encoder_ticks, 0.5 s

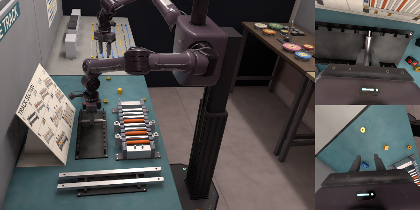R joints 141 50 -141 105 -74 27 75, 475 -314 218, 0 0 -100, -86 50 0, 40. L joints 98 17 -120 78 -65 13 -28, 546 101 40, 0 0 -100, 0 -100 0, 17. Torso joints 787. Base. Camera 499 1299 898, -18 -82 -53, -98 17 8
3648,2612,447,3239,1208,2355,2902,40,3164,2241,683,2930,1313,2198,1726,17,787,0,0,2048

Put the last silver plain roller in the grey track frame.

3649,2612,447,3238,1207,2356,2902,40,3235,2276,745,3151,1261,2173,1892,0,787,0,0,2048
